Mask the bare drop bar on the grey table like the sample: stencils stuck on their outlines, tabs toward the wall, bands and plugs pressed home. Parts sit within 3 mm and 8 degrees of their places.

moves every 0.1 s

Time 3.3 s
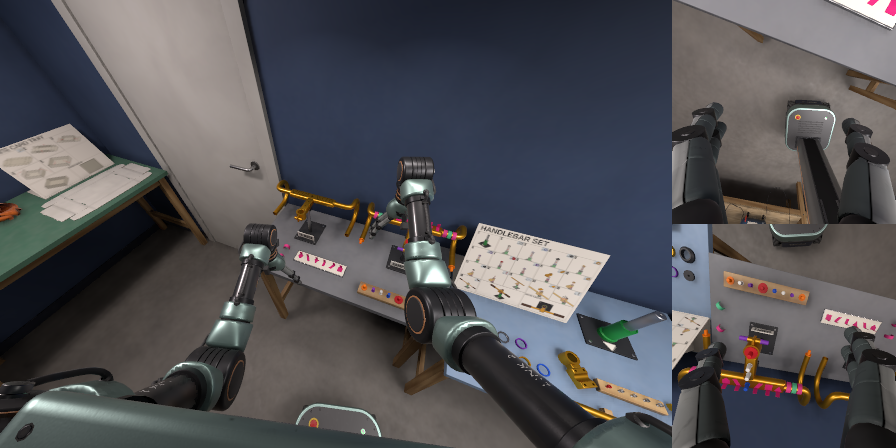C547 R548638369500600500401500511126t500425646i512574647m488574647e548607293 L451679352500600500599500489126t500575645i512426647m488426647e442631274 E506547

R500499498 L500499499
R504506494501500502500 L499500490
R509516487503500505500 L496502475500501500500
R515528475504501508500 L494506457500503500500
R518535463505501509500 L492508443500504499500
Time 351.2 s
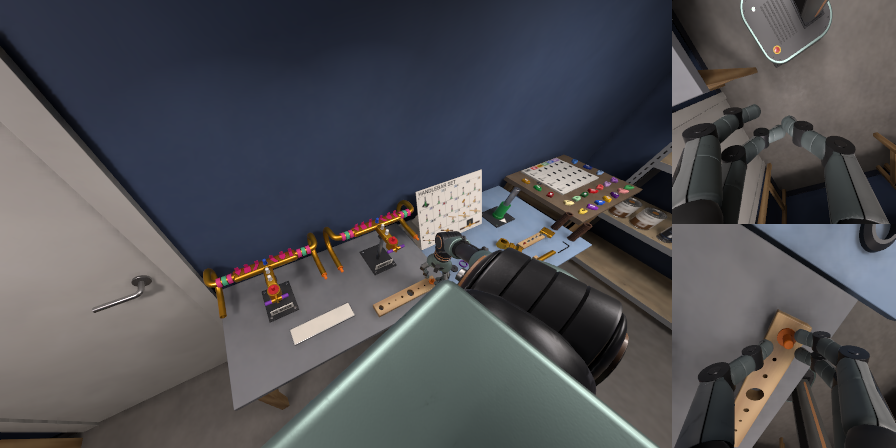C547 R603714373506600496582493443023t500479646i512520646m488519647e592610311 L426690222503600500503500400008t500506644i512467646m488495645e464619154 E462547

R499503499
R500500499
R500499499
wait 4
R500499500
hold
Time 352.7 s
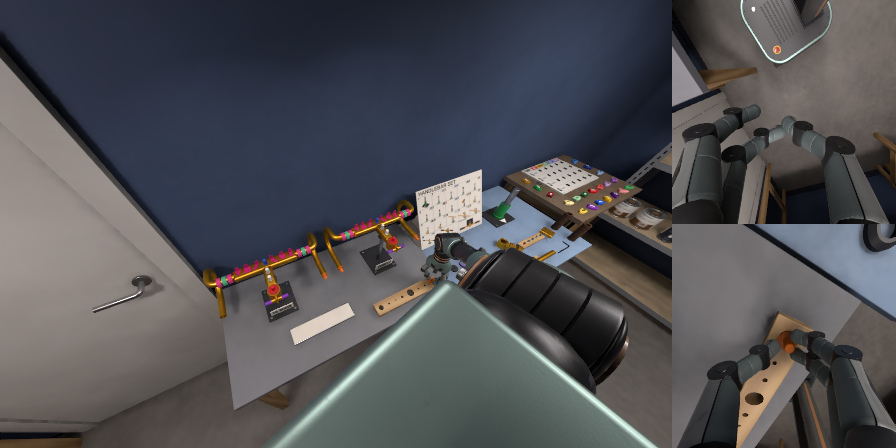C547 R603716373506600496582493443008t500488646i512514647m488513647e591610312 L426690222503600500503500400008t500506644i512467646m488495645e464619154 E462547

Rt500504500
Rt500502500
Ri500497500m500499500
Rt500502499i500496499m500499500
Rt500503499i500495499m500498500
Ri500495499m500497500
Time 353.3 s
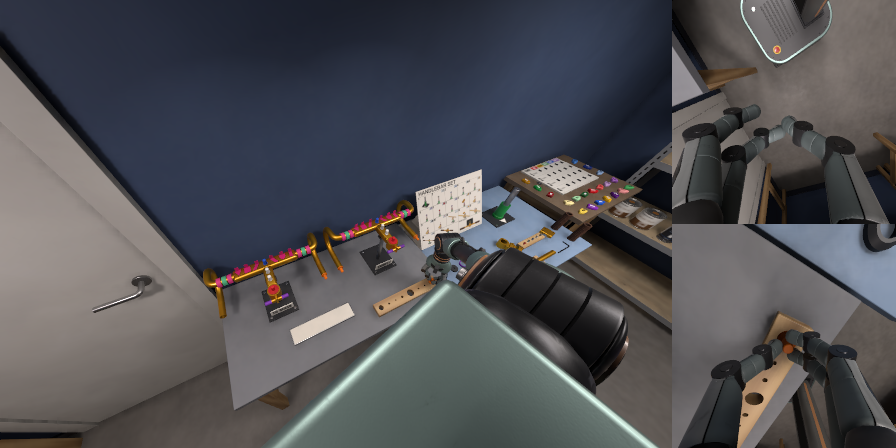C547 R603716373506600496582493443002t500490646i512510647m488510647e591610312 L426690222503600500503500400008t500506644i512467646m488495645e463619154 E462547

Rt500504499i500495499m500496500
hold
R500497499t500504498i500497498
R500493500
R500487500
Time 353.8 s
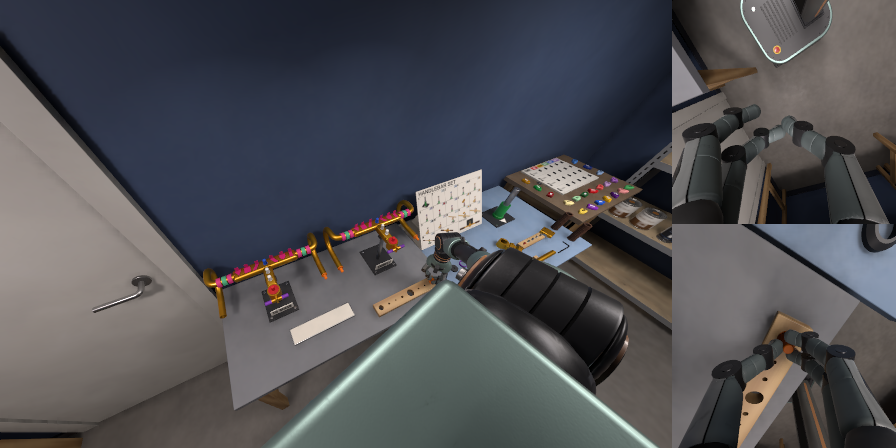C547 R603715374506600496582493443001t500491646i512509647m488509647e592610312 L426690222503600500503500400008t500506644i512467646m488495645e464619154 E462547

R500484499
R498481498500499500500
R491474492499495500500
R481468483498491499500
R468469471496484498500
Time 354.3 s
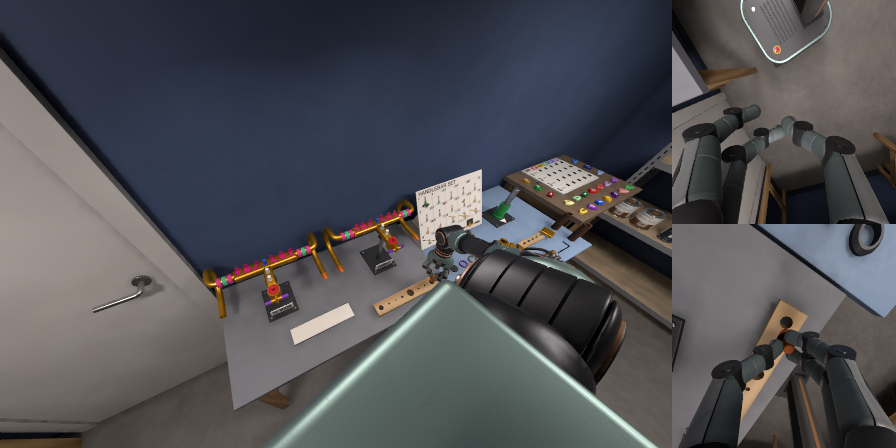C547 R599704371507600495586491449001t500491645i512509646m488509647e603600308 L426690222503600500503500400008t500506644i512467646m488495645e463619154 E462547

R458477462495479499500
R452484456495476500500
R450488454496476500500
R451491454497476501500
R451492454498476502500
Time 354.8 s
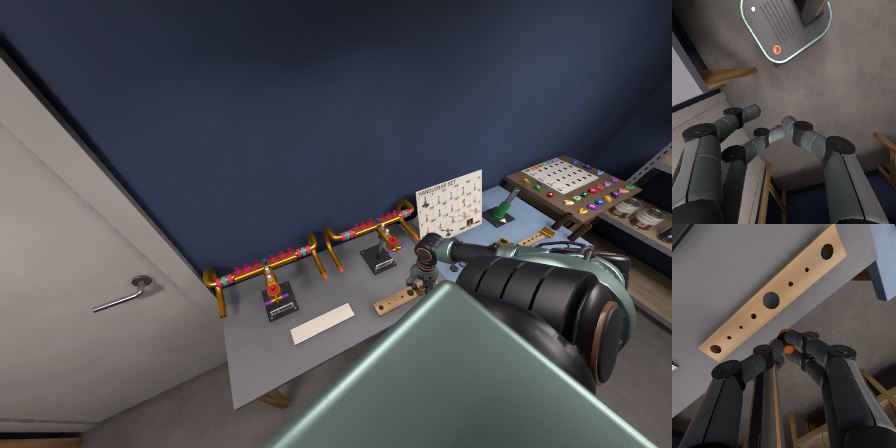C547 R576696349512599493598488487001t500491645i512509646m488509647e611591304 L426690222503600500503500400008t500506644i512467646m488495645e464619154 E462547

R453494454499476503500
R452494453499476504500
R452494453499477504500
R452493453500477505500
R453493454500478506500
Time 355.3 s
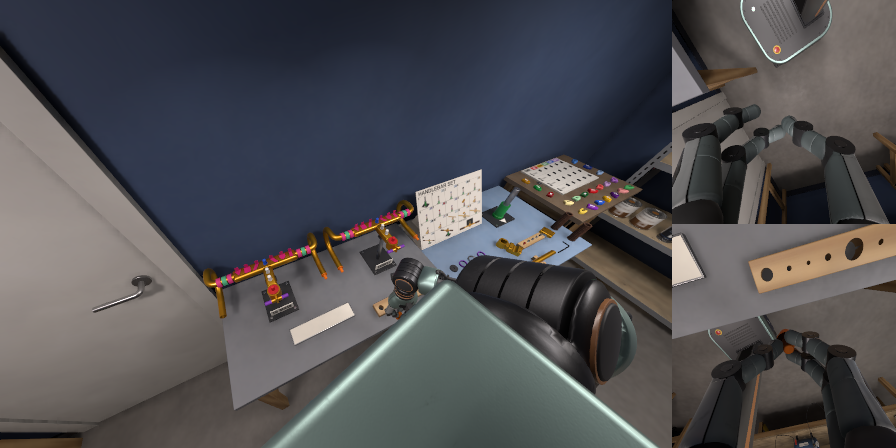C547 R552693326508600496596494529001t500491645i512509646m488509647e607606285 L426690222502600500503500400008t500506644i512467646m488495645e464619155 E462547

R454493454500478506500
R460494460500481505500
R467495467500485504500
R478497478500490503500
R487498487499494502500
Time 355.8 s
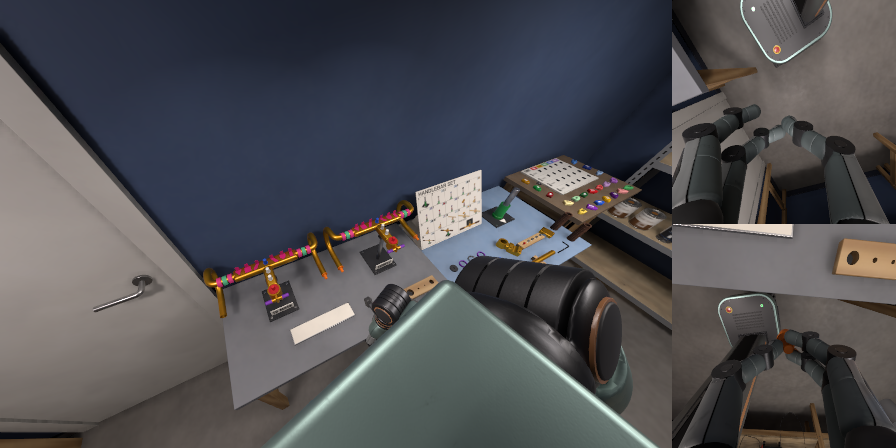C547 R534690308500600498583501556001t500491645i512509646m488509647e591620256 L426690223503600500503500400008t500506644i512467646m488495645e464619155 E462547

R494499494499497501500
hold
hold
R500500500
hold
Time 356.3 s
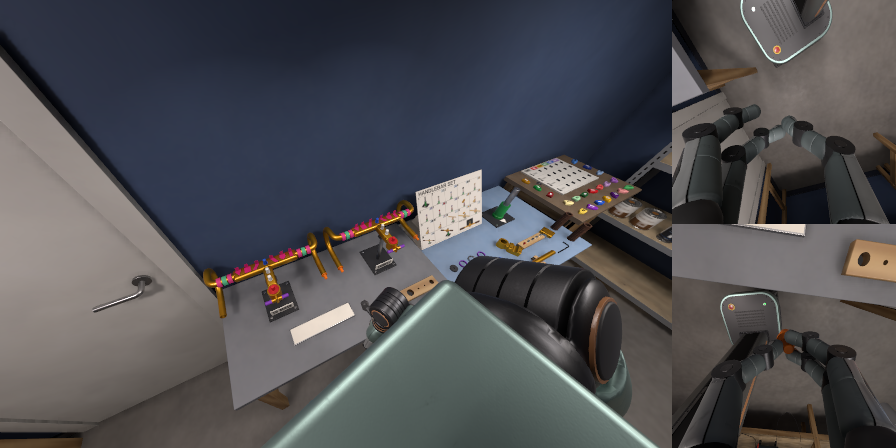C547 R532690306500600497581502558001t500491645i512509646m488509647e588620253 L426690223503600500503500400008t500506644i512467646m488495645e464619155 E462547

hold
R500500500
R500501500
hold
hold
hold
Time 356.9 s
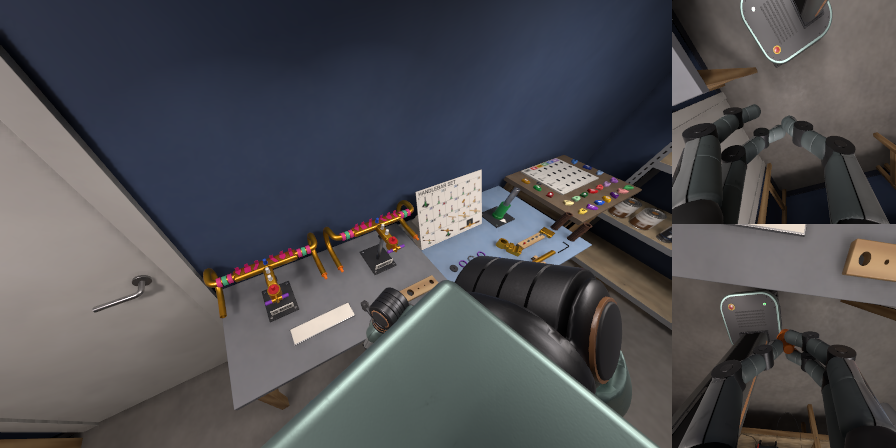C547 R532690306500600497581502558001t500491645i512509646m488509647e588620253 L426690223503600500503500400008t500506644i512467646m488495645e464619155 E462547

B501503501
B505511505
B511524510
B517537515
B522548520
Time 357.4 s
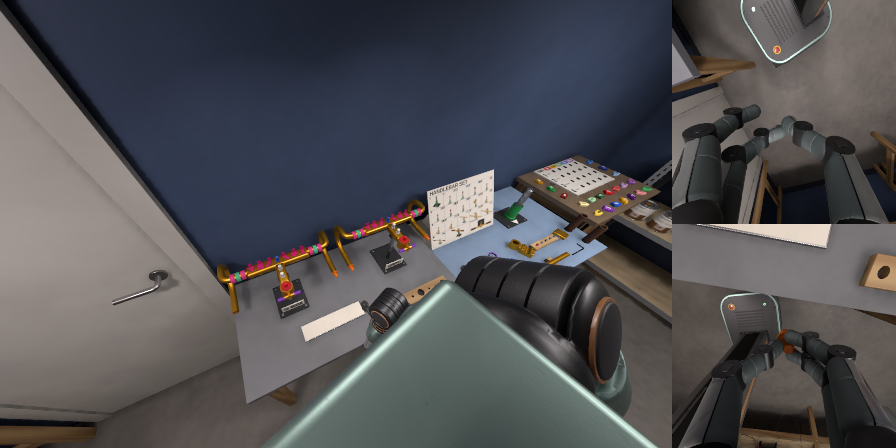C547 R530690306499600497581503558001t500491645i512509646m488509647e587620252 L425690222502600500503500400008t500506644i512467646m488495645e463619155 E462547

B525556523
B526558524
B525556523
B522550521
B518542518
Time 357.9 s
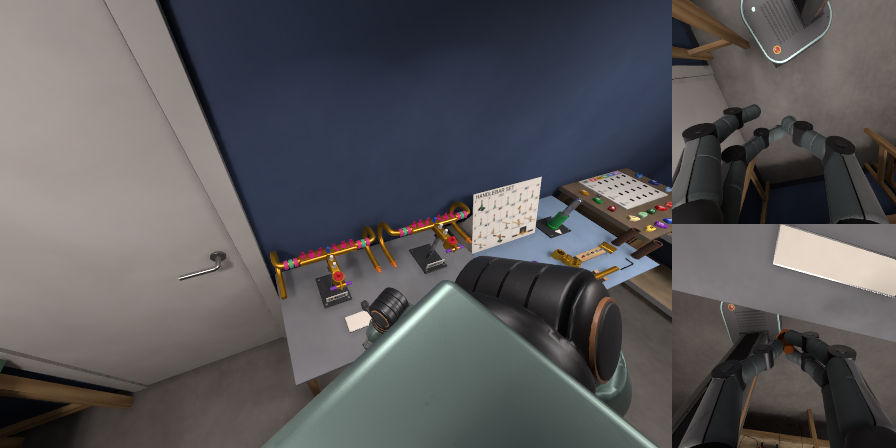C547 R533690306500600497581502558001t500491645i512509646m488509647e592620253 L427691223503600500503500400008t500506644i512467646m488495645e467619156 E462547

B513530513
B508517508
hold
R504501501500499501500
B500500500
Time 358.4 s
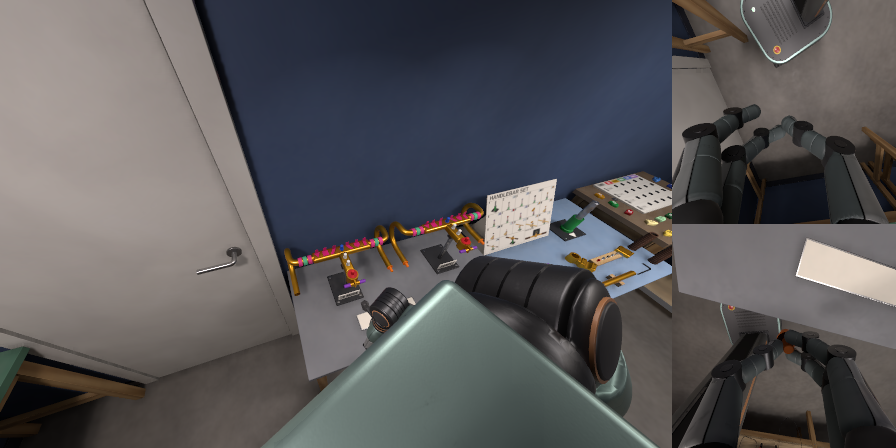C547 R532690306500600497581502559001t500491645i512509646m488509647e588620253 L427690223503600500503500400008t500506644i512467646m488495645e464619155 E462547

R502500500 B501502501
B502504501
B503505502
B503506502
B503507503
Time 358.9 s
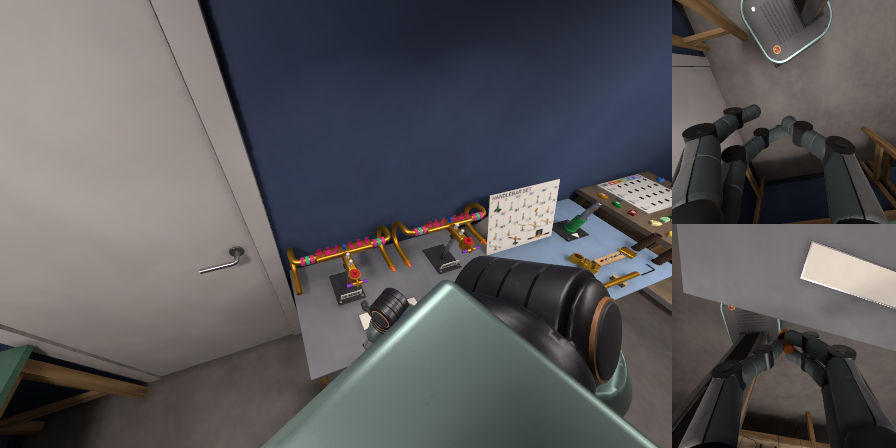C547 R532690306500600497581502559001t500491645i512509646m488509647e589620253 L427691223503600500503500400008t500506644i512467646m488495645e465619155 E462547

B503507503
B503507503
B503507503
B504508504
B504509504
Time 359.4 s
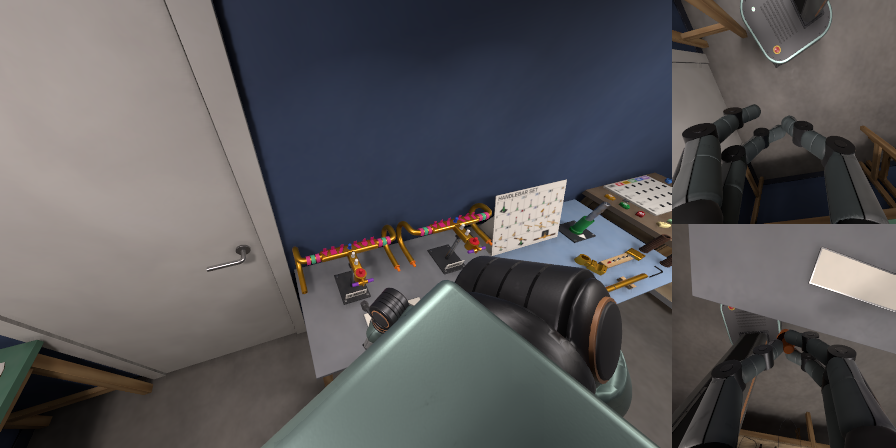C547 R532690306499600497581502559001t500491645i512509646m488509647e588620253 L426690223502600500503500400008t500506644i512467646m488495645e464619155 E462547

B505510504
B505510504
B505510504
B504510504
B505510504
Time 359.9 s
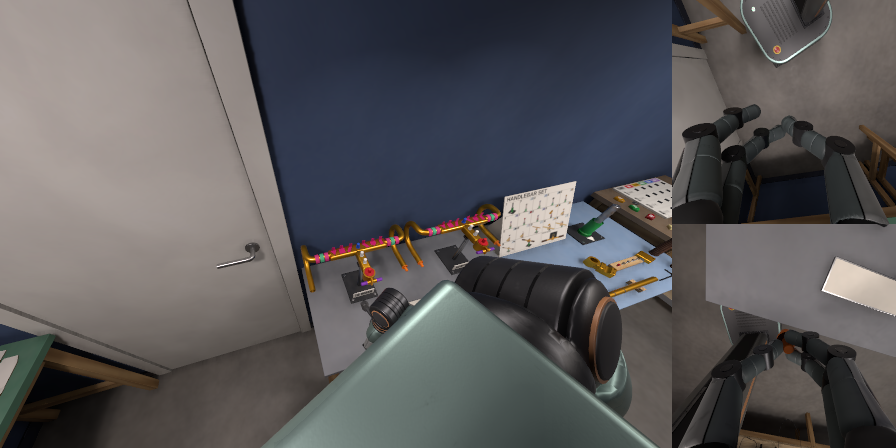C547 R532690306499600497581502559001t500491645i512509646m488509647e589620253 L426690223503600500503500400008t500506644i512467646m488495645e464619155 E462547

B505510504
B505510504
B504511505
B504510505
B504510504
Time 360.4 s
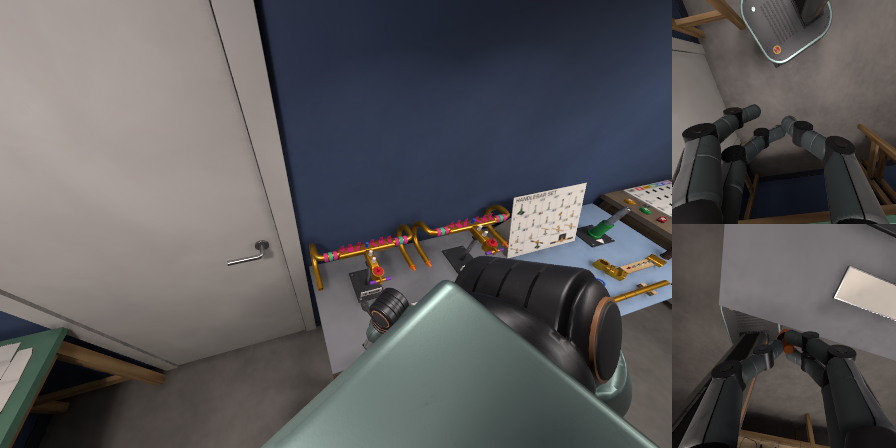C547 R532690306499600497581502559001t500491645i512509646m488509647e589620253 L426690223503600500503500400008t500506644i512467646m488495645e464619155 E462547

B505509504
B505509504
B504508504
B503508503
B503508503
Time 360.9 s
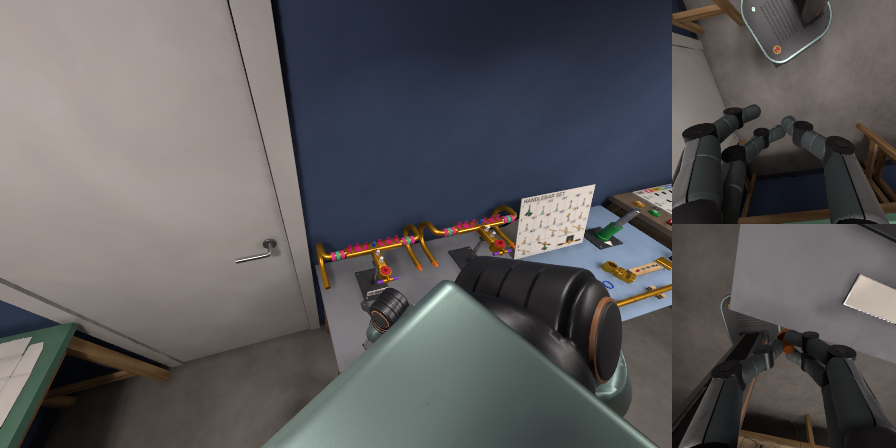C547 R532690306499600497581502559001t500491645i512509646m488509647e589620253 L426690222503600500503500400008t500506644i512467646m488495645e464619155 E462547

B503507502
B503506502
B503505502
B502504502
B502503502
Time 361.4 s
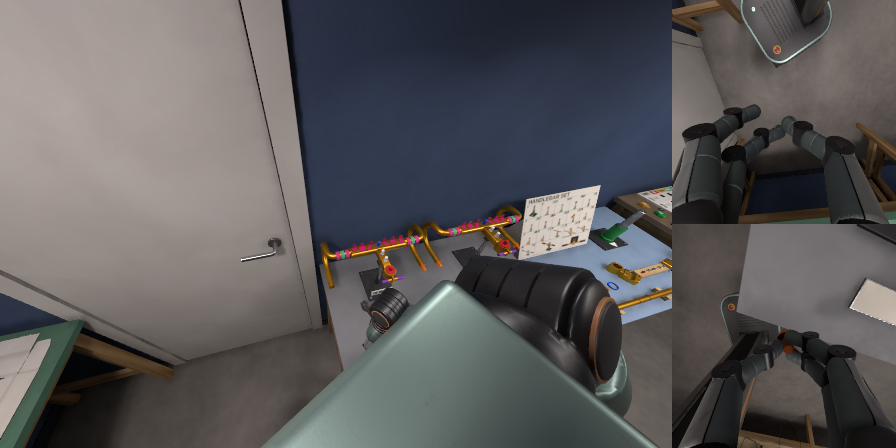C547 R532690306499600497581502559001t500491645i512509646m488509647e588620253 L426690223503600500503500400008t500506644i512467646m488495645e464619155 E462547

hold
B501502501
hold
hold
hold
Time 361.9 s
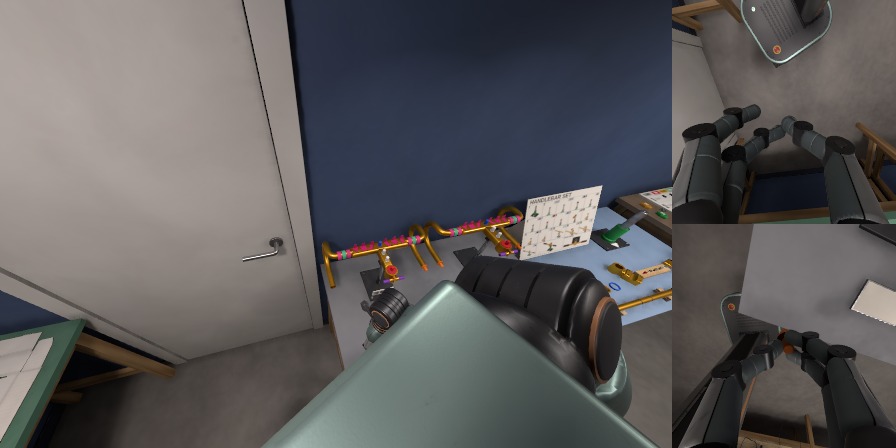C547 R532690306499600497581502559001t500491645i512509646m488509647e588620253 L426690223503600500503500400008t500506644i512467646m488495645e464619155 E462547

hold
hold
hold
hold
hold
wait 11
